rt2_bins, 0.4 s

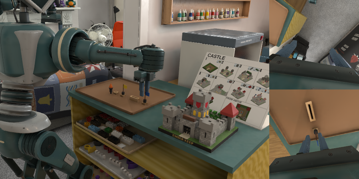R 348 -416 870, 0 -1 -100, 93 -37 0, 27. L 478 233 1102, 0 0 -100, 0 100 0, 110. Base. Camera -820 -830 1322, 88 35 -33, 38 -93 2

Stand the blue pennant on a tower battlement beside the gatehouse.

0 129 128 124 128 128 128 193 128 128 128 128 128 128 0 128 128 128
